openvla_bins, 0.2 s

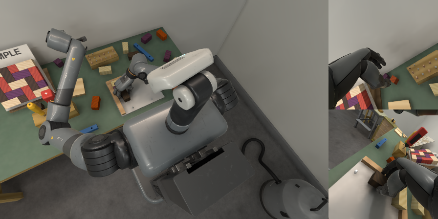R -223 -88 950, -13 41 90, -85 42 -31, 32, tips 17 23 123, 26 72 124, 6 72 124, -14 43 56. L -476 -307 835, -19 25 95, 52 85 -12, 45, tips 16 -16 124, 26 -77 125, 6 -77 125, -13 -41 67. Base. Camera 905, 10 -40 -91

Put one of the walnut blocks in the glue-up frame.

127 130 133 128 128 128 90 128 125 128 128 131 128 128 130 128 128 128 129 128 128 128 128 128 128 119 128 128 128 128 128 128 128 128 128 128 128 128 128 128 128
